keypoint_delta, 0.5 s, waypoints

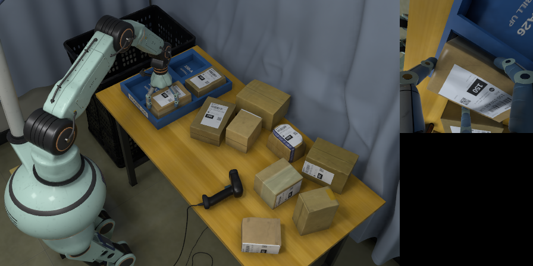R -173 1385 1387, -2 99 -14, 80 9 59, 113, tips 0 -65 148, 56 31 147, -57 31 147. Base. Camera 1467, -1 76 65, 100 1 0

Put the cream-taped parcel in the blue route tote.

R500506500496500497504500503t500498500i502501500m498502500 B500500500
